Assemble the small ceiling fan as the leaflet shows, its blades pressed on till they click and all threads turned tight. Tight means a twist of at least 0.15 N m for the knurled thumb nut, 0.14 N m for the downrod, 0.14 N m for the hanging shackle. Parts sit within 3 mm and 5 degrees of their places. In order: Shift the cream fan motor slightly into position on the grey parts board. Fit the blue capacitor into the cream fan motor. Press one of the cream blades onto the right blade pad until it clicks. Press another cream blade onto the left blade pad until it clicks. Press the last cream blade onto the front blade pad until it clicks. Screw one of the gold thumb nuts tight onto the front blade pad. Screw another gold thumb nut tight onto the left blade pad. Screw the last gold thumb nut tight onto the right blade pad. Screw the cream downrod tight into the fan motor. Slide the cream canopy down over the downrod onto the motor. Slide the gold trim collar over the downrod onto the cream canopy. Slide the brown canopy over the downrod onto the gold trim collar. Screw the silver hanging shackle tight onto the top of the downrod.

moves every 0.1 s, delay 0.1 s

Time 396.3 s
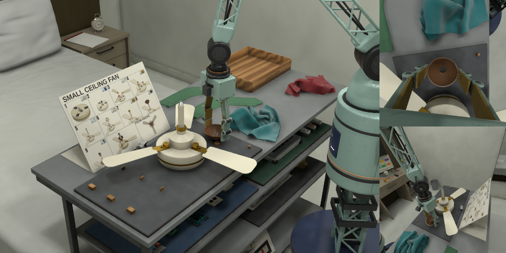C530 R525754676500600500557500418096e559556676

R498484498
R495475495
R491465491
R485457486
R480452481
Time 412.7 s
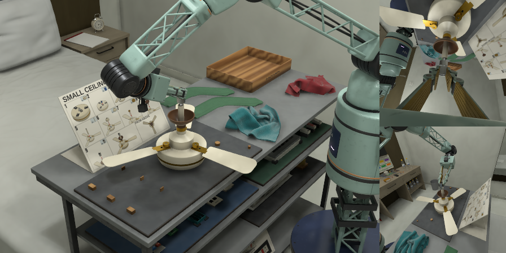C530 R489696639546550574415500553021e542592618

R500505500
hold
R500500500
hold
hold
hold
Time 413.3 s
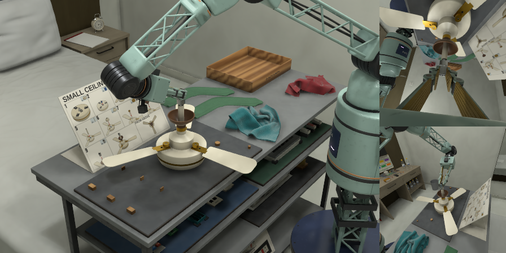C530 R489696639546550574415500553021e542592618

hold
hold
R500500500500500500523
hold
hold
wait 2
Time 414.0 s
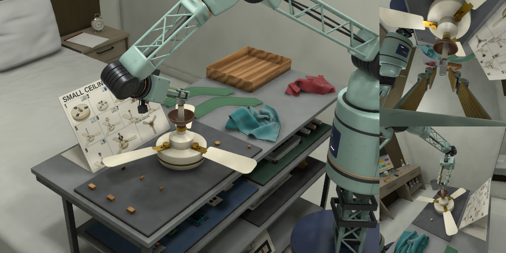C530 R489696639546550574415500553044e542592618

hold
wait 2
R501499500495500503500
R501498501490500506500
R502496503487500509500
R501498502484501510500
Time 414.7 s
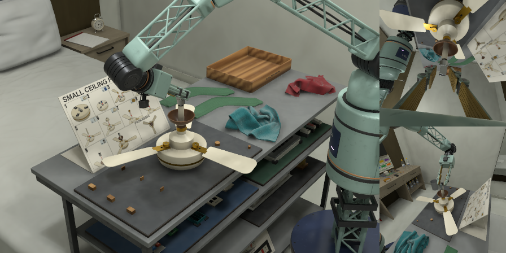C530 R489696639542560568415500553044e546583622

R501496502481501512500
R501496502479500514500
R502497503477500515500
R502498503475500516500
R502498504475501516500
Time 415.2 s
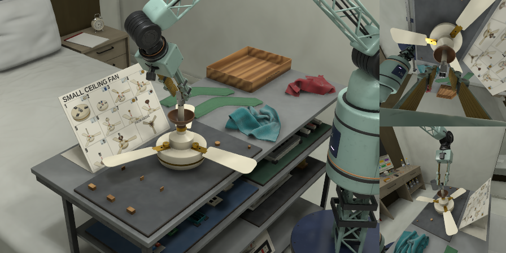C530 R490695641525588540415500553044e564557639

R502498503476501515500
R501500503479500513500
R501500502482500511500
R501501502484500510500
R501501502487500508500
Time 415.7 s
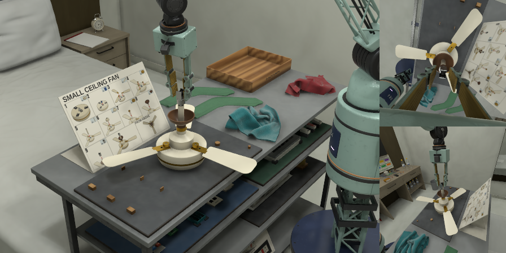C530 R491695642504600507415500553044e580541656

R501500502
R500500501497500502500
hold
hold
R500500499500500499472
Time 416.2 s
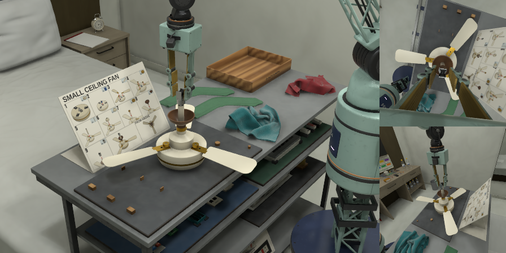C530 R491695643499600500415500553044e583538660

hold
hold
hold
hold
hold
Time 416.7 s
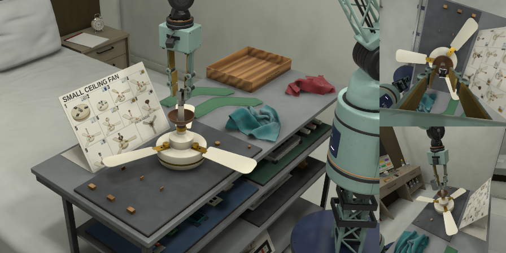C530 R491695643500600500415500553037e583539659

hold
hold
R500500500500503500500
R500500500500517500500
R500500500500532500493
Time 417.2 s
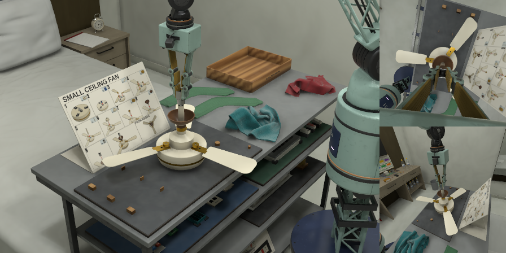C530 R491695643500600500422500562022e583539659

R500500500500539500504
R501500500500539500500
R501500500500539500500
R501500500500539500500
R500500500500539500500
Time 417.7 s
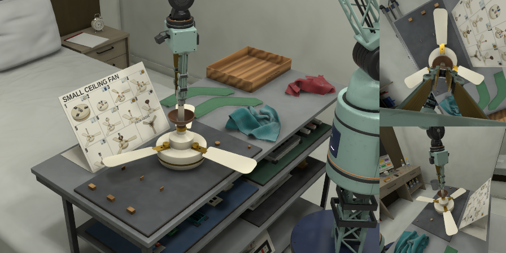C530 R491695643500600500485500599021e583539660

R501500499500539500500
R501500499500539500500
R501500499500538500500
R500500499500538500500
R501500499500539500500
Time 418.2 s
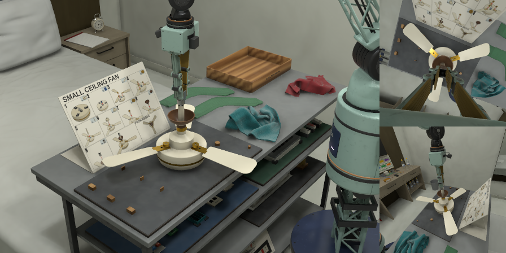C530 R491695643500600500556500583021e583539660

R501500499500539500500
R501500499500539500500
R500500499500539500500
R500500499500539500500
R500500499500539500500
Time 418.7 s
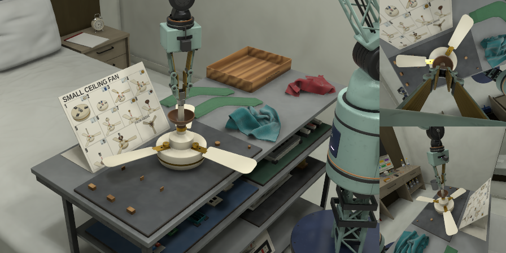C530 R491696643500600500598500521021e583539660

R500500499500539500500
R500500499500539500500
R500500499500539500500
R500500499500539500500
R500500499500539500500
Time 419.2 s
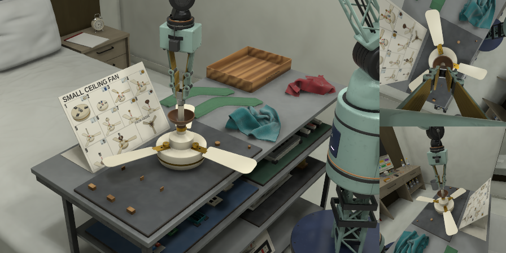C530 R491696643500600500586500449021e583538660

R500500499500539500500
R500500499500539500500
R500500499500536500522
R500500499500522500500
R499500499500507500500
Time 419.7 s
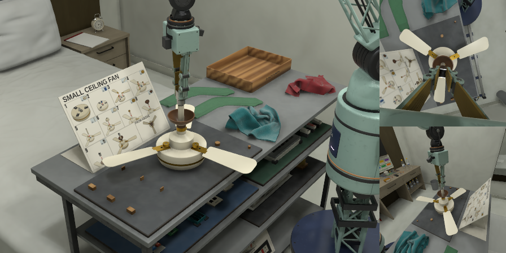C530 R492696643500600500538500407025e583538659

hold
hold
hold
R501500500500497500500
R500500500500484500500
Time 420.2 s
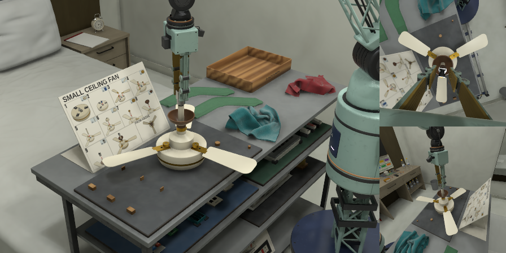C530 R491696642500600500539501408044e583539659

R500500500500469500500
R500500501500461499500
R500500500500460499500
R500500500500461500500
R500500500500461500500
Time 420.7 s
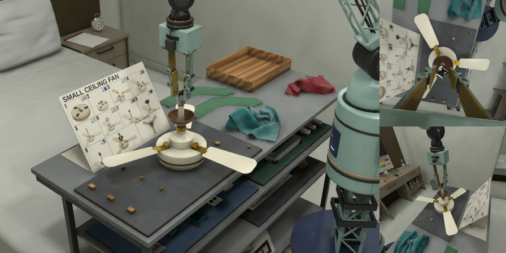C530 R491696643500600500589500454044e583539659

R500500500500461500500
R500501500500461500500
R500500500500461500500
R500499500500462500500
R500500500500462500500
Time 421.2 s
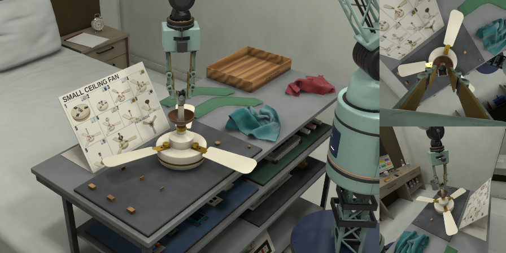C530 R491696643500600500596500527044e583539659

R500500500500461500500
R500500500500461499500
R500500500500461499500
R500500500500461500500
R500500500500461500500
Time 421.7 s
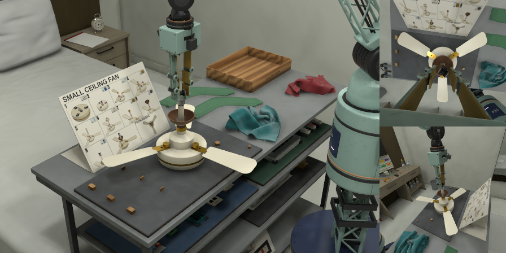C530 R491696643500600500552500586044e583539659

R500500500500461500500
R500501500500461500500
R500500500500461500500
R500500500500461500500
R500500500500461500500
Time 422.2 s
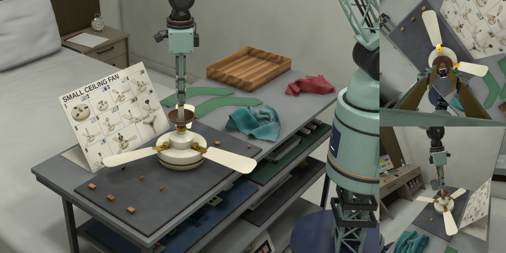C530 R491696643500600500479500598044e583539659

R500500500500461500500
R500500500500461500500
R500500500500461500500
R500500500500462500500
R500500500500462500500
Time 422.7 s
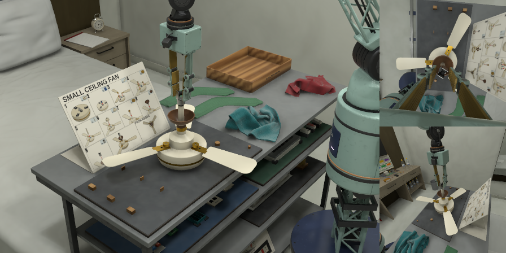C530 R491696643500600500418500557044e583539659

R500500500500461500500
R500500500500461500500
R500500500500461500500
R500500500500461500500
R500500500500462500500
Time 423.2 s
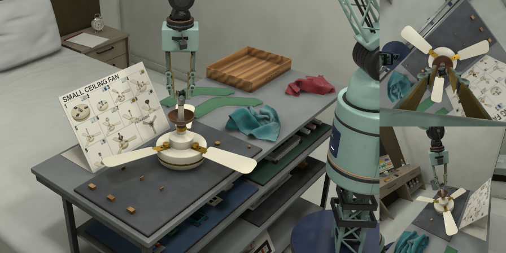C530 R491696643500600500401500485044e583539659

R500500500500475500500
R500500500500491500500
hold
hold
R500500500500500500472
hold
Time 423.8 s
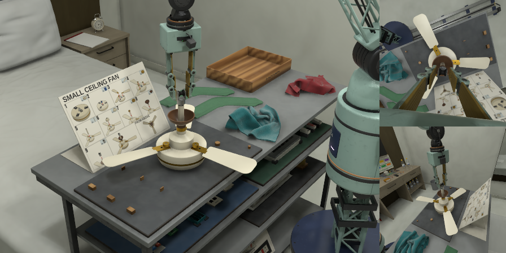C530 R491696643500600500407500463044e583539659

hold
hold
hold
hold
R500500500500507500500
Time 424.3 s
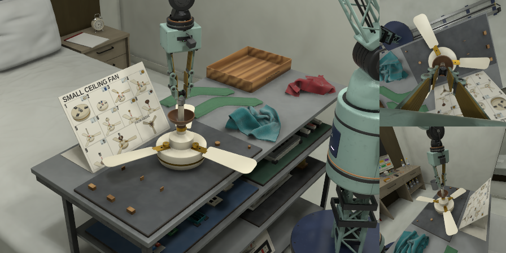C530 R491696643500600500407500464029e583539659

R500500500500522500500
R500500500500534500500
R500500500500539500500
R500500500500539500500
R500500500500539500500
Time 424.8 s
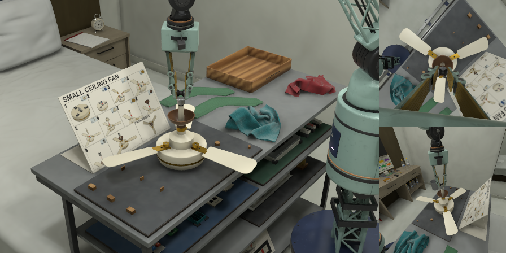C530 R491696643500600500402500522029e583539659

R500500500500539500500
R500500500500539500500
R500500500500539500500
R500500500500539500500
R500500500500539500500
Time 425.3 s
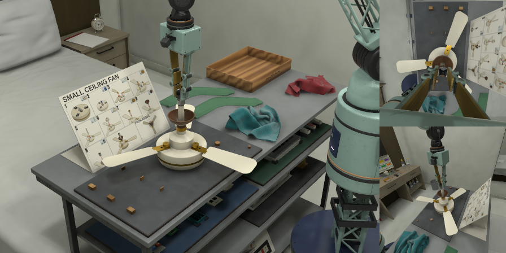C530 R491696643500600500451500587029e583539659

R501500500500539500500
R501500500500539500500
R501500500500539500500
R501500500500539500500
R501500500500539500500
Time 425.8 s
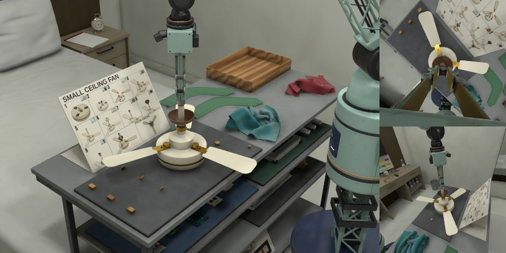C530 R491696643500600500516500599029e583539659

R501500499500539500500
R501500499500539500500
R501500499500539500500
R501500500500539500500
R501500499500539500500
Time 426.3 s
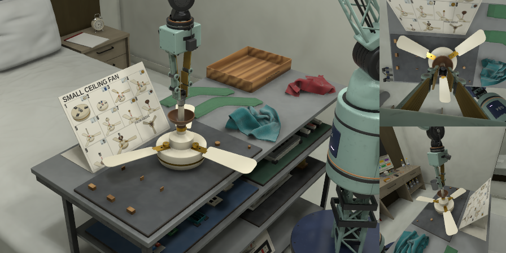C530 R491696643500600500579500561029e583539659

R500500499500539500500
R500500499500539500500
R500500499500539500500
R501500499500539500500
R500500499500539500500
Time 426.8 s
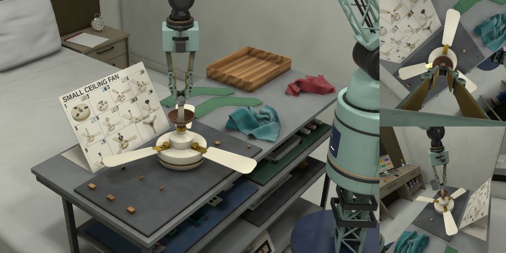C530 R491696643500600500600500490029e583539659

R500500499500539500500
R500500499500539500500
R500500499500539500500
R500500499500539500500
R500500499500539500500
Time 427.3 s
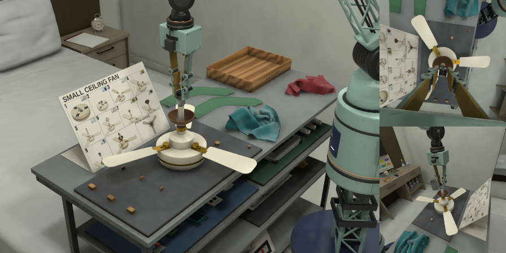C530 R491696643500600500566500425029e583539659

R500500499500535500515
R500500499500521500500
hold
hold
R500500500500495500500
